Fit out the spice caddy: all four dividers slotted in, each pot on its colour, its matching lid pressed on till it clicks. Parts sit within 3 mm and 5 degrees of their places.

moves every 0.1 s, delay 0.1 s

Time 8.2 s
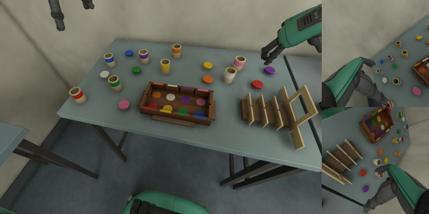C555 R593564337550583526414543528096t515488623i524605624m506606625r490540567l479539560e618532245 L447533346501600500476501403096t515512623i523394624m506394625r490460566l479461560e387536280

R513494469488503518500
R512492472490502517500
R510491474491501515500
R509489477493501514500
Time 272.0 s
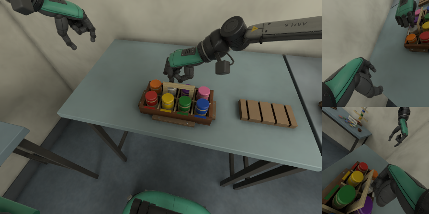C555 R507586337479598505405479523000t521544580i517546624m506543575r490541566l478539560e590514272 L436558358488598513424500435031t515484625i515422626m507456574r490459566l479461560e380530269

R490494502i499502500
R480491504
R476491505500501499500i500501500
R477495505i500502501
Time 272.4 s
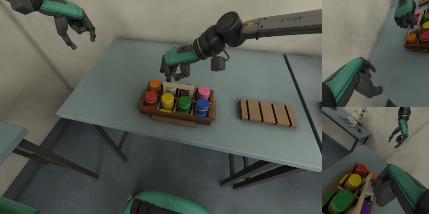C555 R503584337480598504405480523000t521544580i517547624m506543575r490541566l478539560e587512273 L436558358488598513424500435031t515484625i515422626m507456574r490459566l479461560e379530268

R481502505i500502501
R486509504
R492511502
R498509501
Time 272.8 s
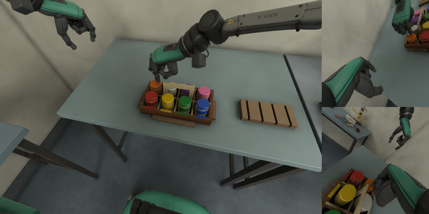C555 R495585339481598504405481524000t521544580i518548625m506543575r490541566l478539560e580512277 L436558358488598513424500435031t515484625i515422626m507456574r490459566l479461560e380530268

R500509499
R501511499
R501511499500500499500
Ri499502501
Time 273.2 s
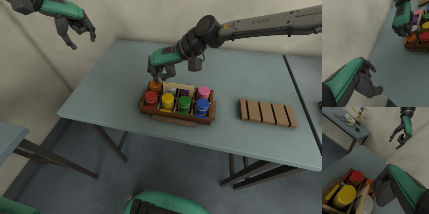C555 R494586340480598505405480524000t521544580i518546624m506543575r490541566l478539560e579514278 L436558358488598514424500435031t515484625i515422626m507456574r490459566l479461560e379530269

Ri499503501
hold
R502509499
R502504500i499504501
R501497499500500499500i499504501
